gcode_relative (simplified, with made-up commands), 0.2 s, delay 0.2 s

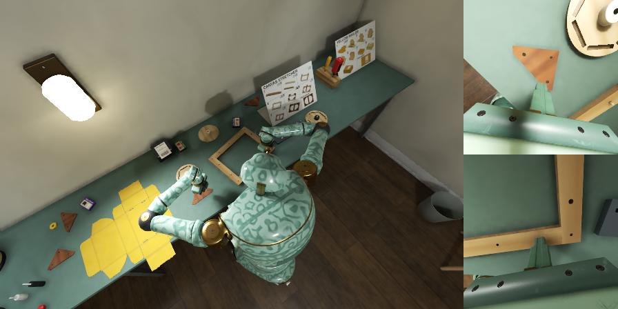R 426 -271 823, 1 0 -100, 31 -95 0, 0. L 414 190 856, 0 0 -100, 68 -74 0, 0. Base. Camera -107 198 1999, 47 -21 -86, -53 -84 -9

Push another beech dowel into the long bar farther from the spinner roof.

T1 G91 G1 X-0.5 Y-0.6 Z-0.4 A0.0 B0.0 C0.0 S0.5
